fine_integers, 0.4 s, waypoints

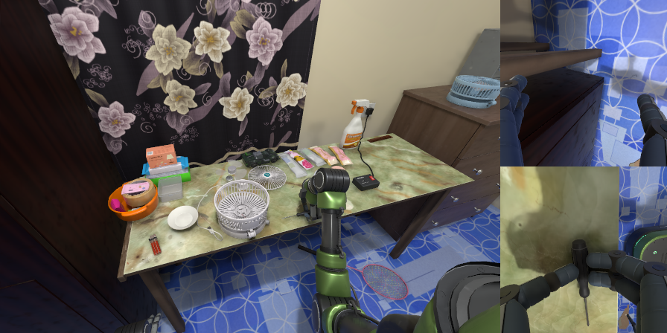R 558 -385 728, 0 0 -100, -100 3 0, 8, tips 0 -14 129, 12 11 130, -12 11 130. L 413 216 439, 50 -1 -87, -86 2 -50, 126, tips 0 75 145, 12 -74 147, -12 -74 147. Camera 116 -26 1354, 76 -23 -61, -29 -96 0
55847,-38494,72840,21889,-22507,0,785,0,-1374,12927,1151,1124,13022,-1152,1118,13009,41251,21612,43902,-19019,19516,-5211,12610,0,7518,14543,1152,-7408,14653,-1151,-7408,14653

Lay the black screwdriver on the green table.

55848,-38496,72847,21892,-22507,-4,1151,0,-1648,12905,1151,1383,13041,-1152,1331,13027,41254,21612,43903,-19020,19516,-5215,12610,0,7518,14543,1152,-7410,14652,-1151,-7410,14652
